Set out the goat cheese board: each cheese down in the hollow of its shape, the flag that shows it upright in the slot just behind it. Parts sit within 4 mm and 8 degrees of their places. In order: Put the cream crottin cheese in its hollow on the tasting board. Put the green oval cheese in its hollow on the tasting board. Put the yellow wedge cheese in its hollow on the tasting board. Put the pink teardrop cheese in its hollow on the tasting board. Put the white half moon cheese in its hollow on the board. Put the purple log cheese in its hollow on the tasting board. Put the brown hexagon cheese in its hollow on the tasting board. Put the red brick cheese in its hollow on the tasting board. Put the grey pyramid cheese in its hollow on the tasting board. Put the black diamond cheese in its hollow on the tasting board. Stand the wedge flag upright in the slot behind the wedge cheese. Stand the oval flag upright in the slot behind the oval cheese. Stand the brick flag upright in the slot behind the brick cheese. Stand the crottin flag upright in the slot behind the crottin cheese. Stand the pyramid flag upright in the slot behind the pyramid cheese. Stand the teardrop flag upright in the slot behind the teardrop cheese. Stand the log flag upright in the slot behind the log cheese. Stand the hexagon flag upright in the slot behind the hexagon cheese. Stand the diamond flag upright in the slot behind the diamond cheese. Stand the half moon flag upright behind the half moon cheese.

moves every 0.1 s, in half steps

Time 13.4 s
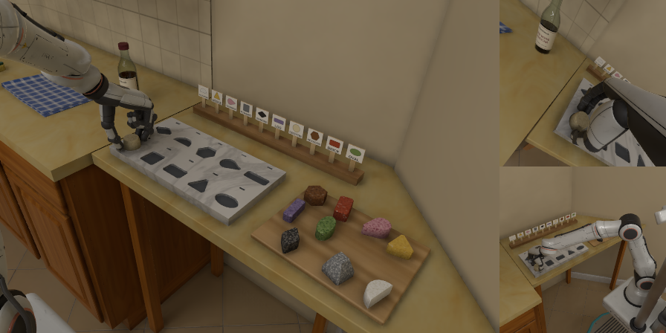C536 R420644472501600501561499579051t521530676i534602678m509603678r486558582l468559574e414537349

R501496498m500501500r500499506l502496506
R503480495r500500505l501498507
R508464492500504500500r500500503l501499505
R537464476500516500500r500500503l500501504
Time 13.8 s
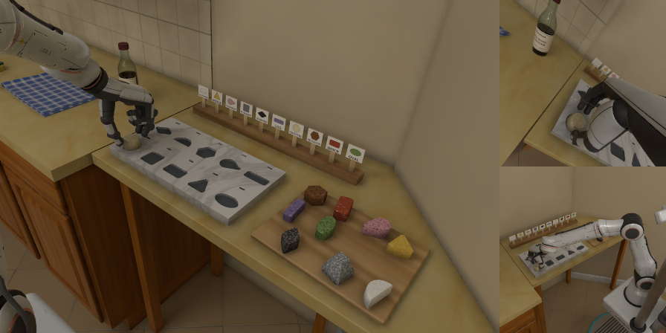C536 R422639471501600501563499578052t521530676i534603678m509603678r486557590l470555582e415536347

R570474457500526500500r500500503l500500503
R587486446500530502500r500500503l500500502
R593494443500532500500r500500503
R593498443498532499500
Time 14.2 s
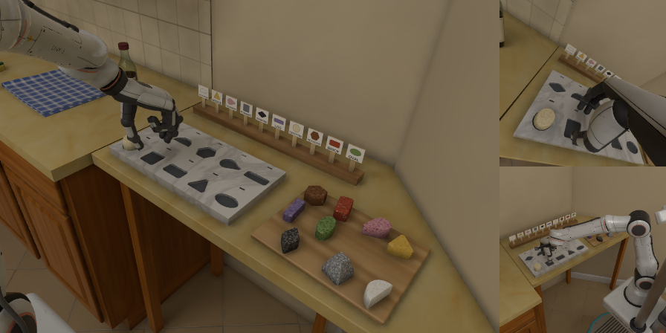C536 R441637460500600501579499561052t521529676i534603678m509603678r486557593l469556585e418533340

R590498442498534499500
R594500441500534498500
R595500443500532498500
R593498443498532499500
